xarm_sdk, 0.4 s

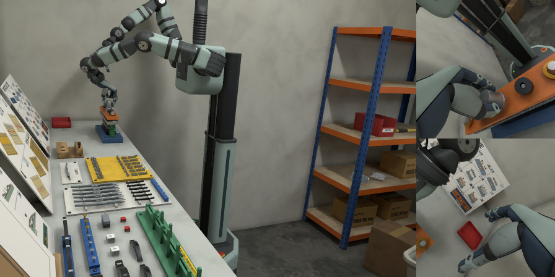R 494 -199 298, 0 0 -100, 99 10 0, 81, tips 13 -11 103, 20 89 104, 5 90 105, -9 34 55. L 460 -57 156, 1 0 -100, 97 24 1, 20, tips 13 -19 105, 20 -51 107, 6 -52 106, -9 -34 55. Base. Camera 734 1626 470, -41 -87 -26, -91 41 8
right.set_servo_cartesian([493.8, -198.9, 297.6, 179.8, 0.1, 95.9])
right.set_gripper_position(850)
right.move_thumb(12.6, -10.6, 103.2)
right.move_index(19.7, 88.9, 104.3)
right.move_middle(5.5, 89.6, 105.3)
right.move_ring(-8.5, 33.9, 55.5)
left.set_servo_cartesian([459.9, -57.5, 156.0, 179.7, 0.2, 104.0])
left.set_gripper_position(215)
left.move_thumb(13.1, -18.6, 105.0)
left.move_index(20.4, -50.8, 106.5)
left.move_middle(5.9, -52.5, 106.1)
left.move_ring(-8.5, -33.6, 55.3)
base.move(0.0, 0.0, 0.0)

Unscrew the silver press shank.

right.set_servo_cartesian([494.3, -199.0, 297.3, 179.8, 0.2, 95.9])
right.move_thumb(12.5, -10.3, 103.3)
right.move_index(19.2, 89.0, 104.3)
right.move_ring(-8.5, 33.9, 55.4)
left.set_servo_cartesian([460.8, -57.3, 155.6, 179.7, 0.2, 104.1])
left.set_gripper_position(36)
left.move_thumb(14.1, -37.7, 100.0)
left.move_index(19.2, -44.4, 103.4)
left.move_middle(4.7, -47.2, 102.9)
left.move_ring(-8.5, -33.6, 51.9)
base.move(-0.1, 0.0, 0.0)
